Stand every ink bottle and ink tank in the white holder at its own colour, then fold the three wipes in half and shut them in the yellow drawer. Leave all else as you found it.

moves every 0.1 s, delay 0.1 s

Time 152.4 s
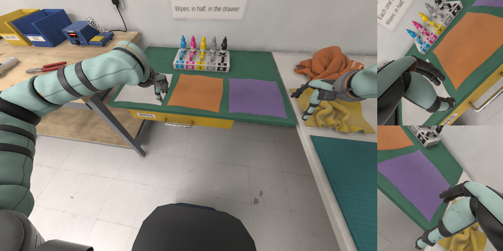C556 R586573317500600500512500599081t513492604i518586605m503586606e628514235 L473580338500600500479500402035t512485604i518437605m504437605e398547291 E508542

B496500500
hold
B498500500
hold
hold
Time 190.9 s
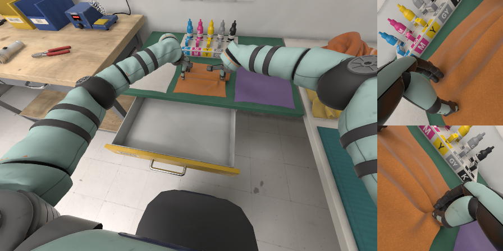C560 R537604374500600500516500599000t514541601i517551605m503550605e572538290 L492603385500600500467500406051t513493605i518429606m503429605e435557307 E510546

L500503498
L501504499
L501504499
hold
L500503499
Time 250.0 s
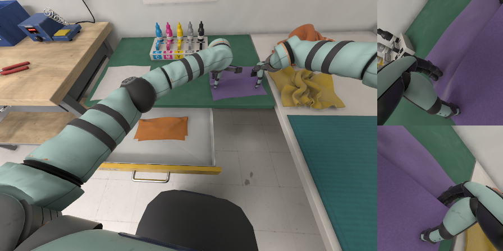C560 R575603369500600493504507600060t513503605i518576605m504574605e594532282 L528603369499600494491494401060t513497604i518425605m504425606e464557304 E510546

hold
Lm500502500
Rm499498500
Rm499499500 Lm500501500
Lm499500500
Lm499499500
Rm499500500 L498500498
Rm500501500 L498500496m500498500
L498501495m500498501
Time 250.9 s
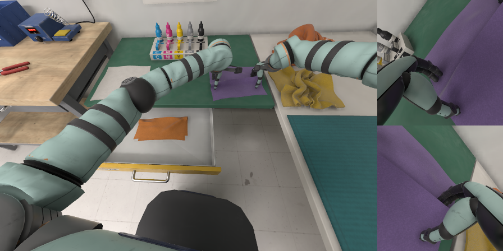C560 R574604369500600493504507600060t513503605i518576605m503574605e594532282 L528603369499600493491493401059t513497604i518424605m503427605e464557304 E510546

L498501495m500499501
Rm500501500 L498500494m500500501
Rm500501500 L498501493
R499499499m500502500 L499501494
L499501494m499505500
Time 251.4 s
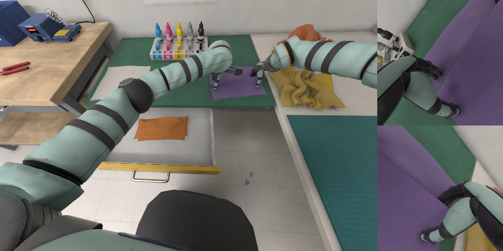C560 R575604369500600493504507600060t513503605i518576605m504574605e594532282 L527603367499600494491494401062t513497604i518425605m504420605e462558305 E510546

L499501494m499507500
Rm500503501 Lm500509500
Lm500509500
Lm500510500
Rm500504501 Lm500510500
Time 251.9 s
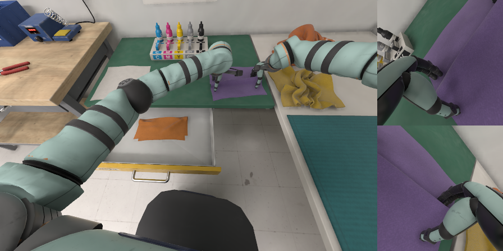C560 R575604369500600493504507600060t513503605i518576605m504574605e594532282 L528603366499600494491494401062t513497604i518425605m503421605e462558305 E510546

hold
Lm500508501
Rm500505500
Rt500504500i500495500m500497500 L499500498t500495500i500505500m500503500
R499499499m500495500 L499499498m500501500
R499498500501500500500t500504500i500495500m500495500 L499499499t500495500i500505500m501500500
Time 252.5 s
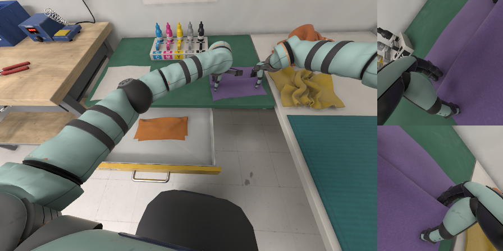C560 R575603369500600493504507600057t513504605i518573605m504574605e594532282 L528603366499600494491494401057t513495604i518427605m503424605e462558305 E510546

R499498501t500504500i500495500m500495500 L499499500t500495500i500505500
R499499501501500499500t500504500i500495500m500495500 L500499501500500499500t500495500i500505500
R499499502502500499500t500504500i500495500m500495500 L500500501501500499500i500505500m500499500
R499499502502500500500t500504500i500495500m500495500 L500500501502500500500t500496500i500505500
R500500502502500500500t500504500i500495500m500494500 L500500502502500500500t500496500i500505500
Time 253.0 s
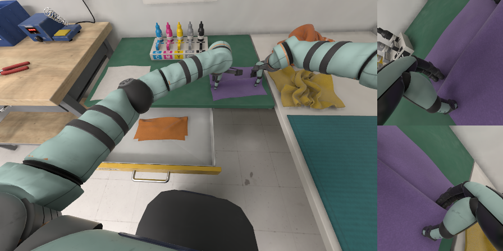C560 R574603371500600495504505600046t513509605i518567605m504567606e594532282 L528603366500600494491494401046t513489604i518434605m504427605e462558305 E510546

R500500502t500504500i500495500m500494500 L500500502t500496500i500505500
R499499502501500500500t500504500i500495500m500494500 L499500502501500500500t500496500i500505500
R499499502501500500500t500504500i500495500m500494500 L499500502t500496500i500505500
R499499502t500504500i500495500m500494500 L500500501t500496500i500505500
R499499502t500505500i500495500m500494500 L500499501t500496500i500505500
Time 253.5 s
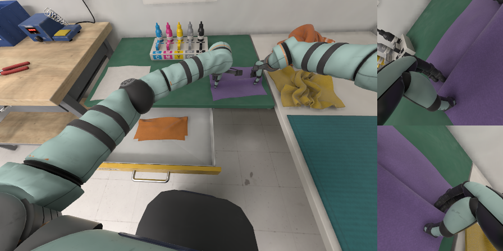C560 R575604373500600498504502600031t513515605i518559605m504558606e593534283 L528604368500600497491497400036t513483605i518441605m503427605e463558305 E510546

R499499502t500505500i500495500m500494500 L500500501t500496500i500505500
Rt500505500i500495500m500494500 L499500501t500496500i500505500
R499499499t500505500i500495500m500494500 Lt499496500i500505500
Rt500506500i500495500m500494499 Lt499496500i500506500
Rt500506500i500495500m500493499 Lt500496500i500507500
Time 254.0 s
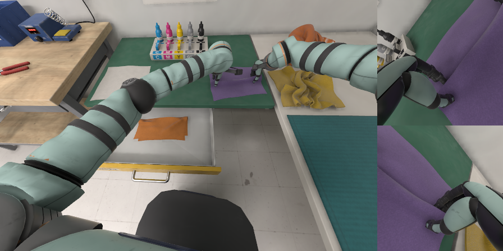C560 R575604374500600498504502600018t513521605i518552605m504551606e592535283 L528604369500600497491497400028t513478605i518447606m503427605e464558304 E510546

Rt500506500i500495500m500493499 Lt500496500i500508499
Rt500506500i500494500 Lt500496500i500503499
Rt500506500i500493500m500495500 L499500498500500500500t500496500
R499499498t500506500i500492499m500495500 L499500498t500496500
Rt500506500i500491498m500495500 Lt500496500i500499500
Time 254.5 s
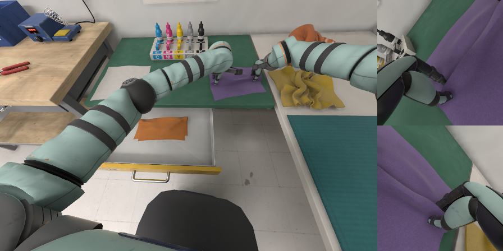C560 R575604374500600498504502600003t513529605i518546606m504543605e592535283 L528604370500600497491497400022t513473605i518451605m503425605e464558304 E510546

Rt500507500i500493498m500495500 Lt500496500
Rt500507498i500496499m500497499 Lt500496500
Rt501519493i498489495m501493496 Lt500496500
Rt503529487i497482491m501489494 Lt500496500
Rt503533484i497480489m501488493 Lt500495500
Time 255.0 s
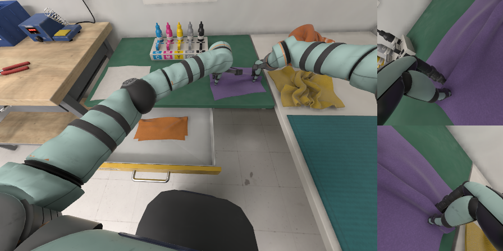C560 R575604374500600498504502600000t513530606i517541605m504540606e592535284 L528604370500600497491497400017t513467605i518450606m503425605e464558304 E510546

Lt500495500
Lt500495500
Lt500495499i500502499m500501500
Lt501488495i499509497m500505500
Lt502477490i499517494m500510500
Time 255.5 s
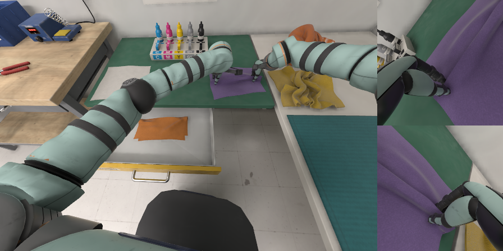C559 R575604374500600498504502600000t513530606i518541605m504540606e592535284 L528604370500600497491497400013t513463605i518450606m503425605e464558304 E510546

Lt503472486i499520492m500512499
Lt503472486i499520492
Li499520491
Lt505471486i500523491m500504500
hold
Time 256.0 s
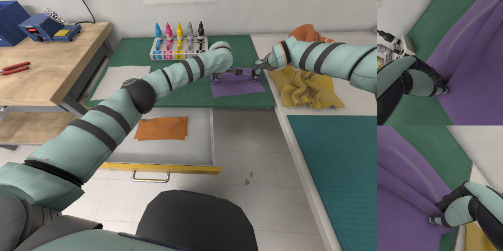C560 R575604374500600498504502600000t513530606i518541605m504540606e591535284 L528604370500600497491497400005t512461605i516450606m503436604e464558304 E510546

hold
Lt504471485i498524490m500503499
R499498499 L499499498
hold
R499497499 L498498499i497525489
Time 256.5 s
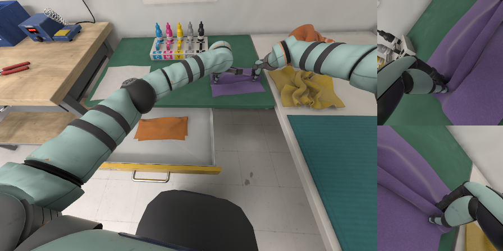C560 R574604374500600498504502600000t513530606i518541605m504539606e591535283 L528604369500600497491497400001t512459604i518451607m503440603e464558304 E510546

hold
R500497498
hold
Li496524489
L498498499
R499497498 Lt505474486
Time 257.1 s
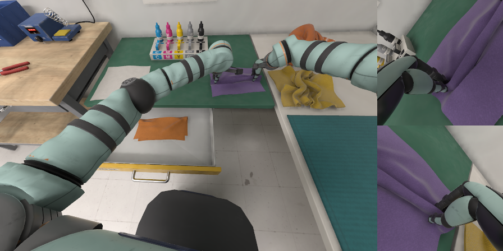C560 R574603374500600498504502600000t514530606i518541605m504539606e592534283 L528603369500600497491497400000t512458604i520451607m503440603e464557304 E510546

L498498498
R500498498 L498498498
hold
hold
R499496498 L498496498501501500500
R499494498501500500500 L499493498
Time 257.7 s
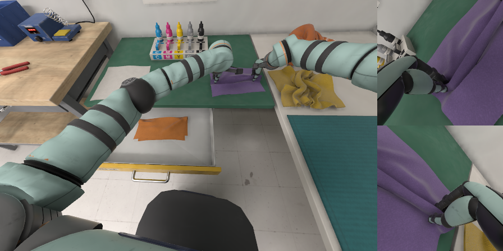C560 R574603374500600498504502600000t514530606i518541605m504539606e592534283 L528603369500600497491497400000t511458604i519451607m503440603e464557304 E510546

R499491497 L498491499501500499500
R500489497 L498489499
R500487498 L499487498
R499485497 L499485499
R499483496 L498482499
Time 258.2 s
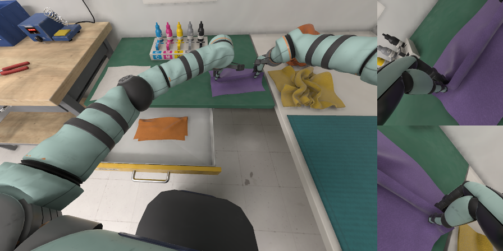C560 R574598374500600499504501600000t514530606i518541605m504539606e593531282 L529598369501600498491498400000t511458604i519451607m503440603e463556305 E510546

R500480496 L498480499
R500477495 L498478499
R499476494 L498476499
R500474494 L498475499
R500474493 L498475498
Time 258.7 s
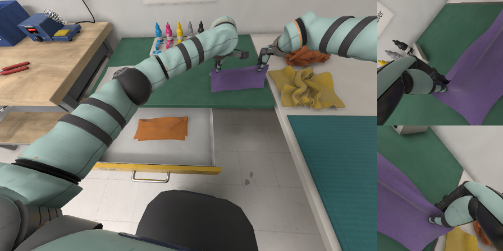C560 R574587372500600499504501600000t514530606i518541605m504539606e595525280 L528587370501600498491498400000t511458604i519451607m503440603e463551306 E510546

R500473493 L498474498
R499474493 L498474498
R499476492 L498475498
R500477492 L498478499
R499480493 L498481499
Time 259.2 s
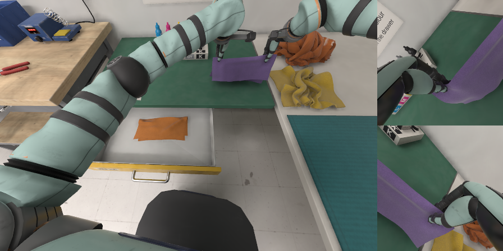C560 R574574369500600499504501600000t514531606i518541605m504539606e597517276 L528574369501600498491498400000t511458604i519451607m503440603e463545306 E510546

R499484495 L498485498
R500490496 L498491498
hold
hold
hold
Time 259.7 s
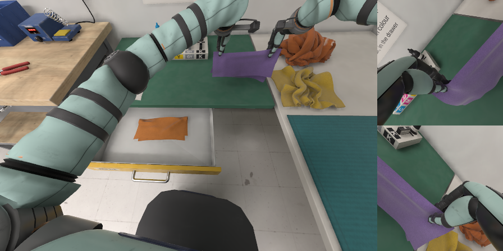C560 R574569367500600499504501600000t514531606i519541605m504539606e598513275 L528569369501600498491498400000t511458604i519451607m503440603e464541306 E510546

hold
hold
hold
hold
hold
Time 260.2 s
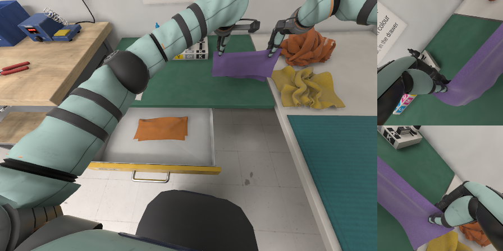C560 R574569367500600499504501600000t514531606i519541605m504539606e598513275 L528569369501600498491498400000t511458604i519451607m503440603e464541306 E510546

hold
hold
hold
hold
hold
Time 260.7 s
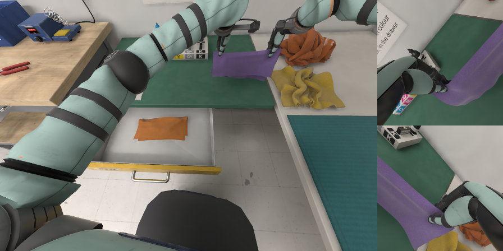C560 R574569367500600499504501600000t514531606i519541605m504539606e598513275 L528569369501600498491498400000t511458604i519451607m503440603e464541306 E510546

B500506502
B499517505
L495498499500500500500 B497529508
B496540511
B495549514
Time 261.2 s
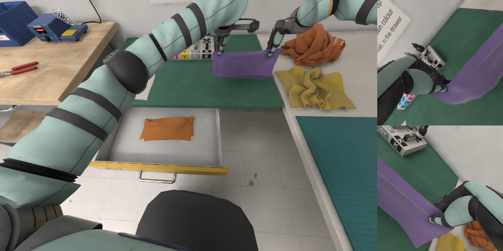C560 R573569367499600499504501600000t514531606i519541605m504539606e598513274 L527569369500600498491498400000t511458604i519451607m503440603e465541306 E510546

B494556516
B494560517
L499499498 B494562518
R500499499 B493562518
B493560517
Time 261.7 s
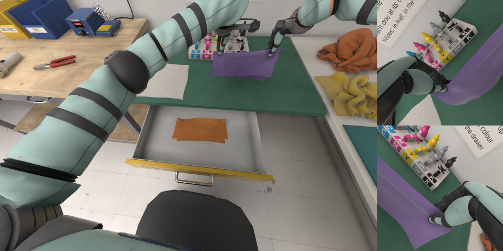C560 R574569367500600499504501600000t514531606i519541605m504539606e602513273 L528569369500600498491498400000t511457604i519451607m503440603e468541306 E510546

B494556516
B495549514
B496540511
B497530509
B499518506
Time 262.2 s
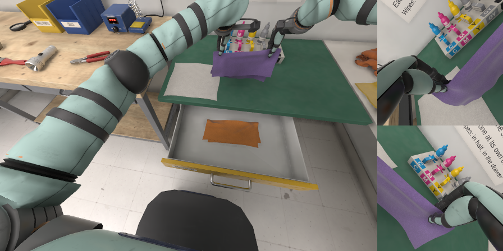C560 R575569368500600499504501600000t514531606i519541605m504539606e599513275 L529569369501600498491498400000t511457604i519451607m503440603e466541306 E510546

hold
hold
hold
hold
hold
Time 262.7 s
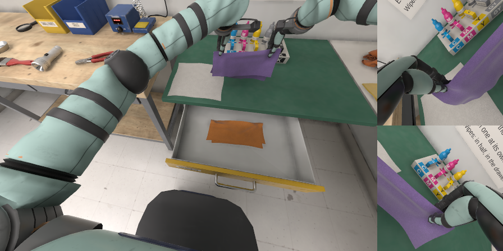C560 R574569368500600499504501600000t513531606i519541605m504539606e597513275 L528569369500600498491498400000t511457604i519451607m503440603e464541306 E510546

hold
hold
hold
R500499498
R499498498 L499498498
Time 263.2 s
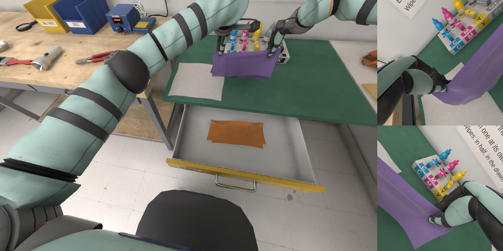C560 R574569368500600499504501600000t513531606i519541605m504539606e598513275 L528569369500600498491498400000t511457604i519451607m503440603e464541306 E510546

hold
hold
hold
hold
R499499490500501500500 L498499490
